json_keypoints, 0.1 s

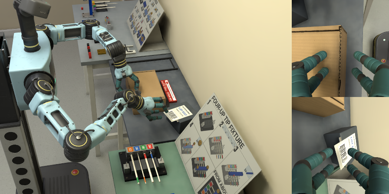R 577 -213 107, 78 18 -60, 62 -4 79, 27, tips 19 -21 131, 19 21 131, -19 21 131, -19 -21 131. L 469 -20 96, 25 -28 -93, -97 0 -26, 49, tips 19 32 131, 19 -33 131, -19 -32 131, -19 31 130. Base. Camera 227 -1380 1157, 18 76 -62, 98 -22 2
{"right": {"points": [484.1, -234.3, 179.0, 563.0, -212.1, 88.4, 591.9, -214.1, 125.0], "thumb": [18.6, -21.5, 131.5], "index": [18.6, 21.3, 131.1], "middle": [-18.6, 21.4, 131.1], "ring": [-18.6, -21.3, 131.2]}, "left": {"points": [438.9, 13.4, 207.4, 435.5, -20.3, 87.2, 502.1, -20.5, 105.1], "thumb": [18.7, 32.2, 130.6], "index": [18.6, -33.0, 131.0], "middle": [-18.6, -31.8, 131.2], "ring": [-18.6, 30.9, 130.4]}, "base": [0.0, 0.0, 0.000]}

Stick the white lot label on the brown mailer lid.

{"right": {"points": [473.7, -248.9, 161.3, 558.5, -225.9, 76.4, 583.6, -221.5, 115.4], "index": [18.6, 21.8, 131.2], "middle": [-18.6, 21.7, 131.2], "ring": [-18.6, -21.7, 131.3]}, "left": {"points": [439.0, 13.0, 206.5, 435.7, -20.7, 86.4, 501.9, -20.8, 104.2], "thumb": [18.7, 31.7, 130.6], "index": [18.6, -32.7, 131.0], "middle": [-18.6, -28.8, 130.9], "ring": [-18.6, 31.1, 130.4]}, "base": [0.0, 0.1, 0.000]}
